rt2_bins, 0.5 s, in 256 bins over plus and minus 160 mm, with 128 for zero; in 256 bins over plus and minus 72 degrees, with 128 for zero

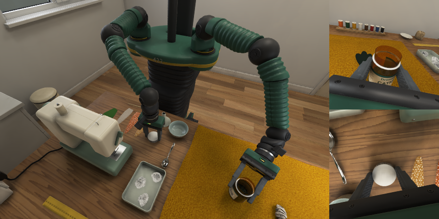R 508 120 19, 0 0 -100, 11 -99 0, 57. L 617 524 87, 89 -30 -34, -32 -95 0, 59. Base. Camera 868 354 655, -63 -30 -72, -43 90 0

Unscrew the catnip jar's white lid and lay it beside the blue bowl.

0 128 128 128 128 128 128 64 128 128 128 128 128 128 141 128 128 128
